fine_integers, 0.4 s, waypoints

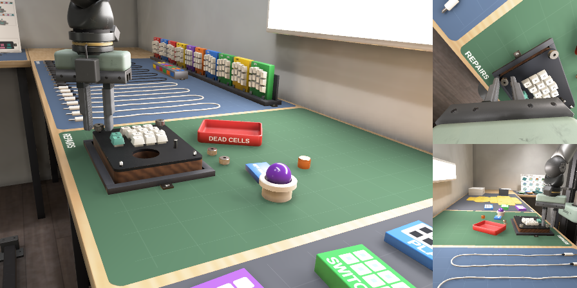R 332 -341 45, 0 0 -100, -44 -90 0, 24. Base. Camera -315 -247 235, 84 -42 -34, -43 -90 3
33220,-34050,4496,30618,-7028,-66,2419,0,0,0

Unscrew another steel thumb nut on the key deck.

33225,-33997,4467,30663,6765,-61,19,-45,-4,0
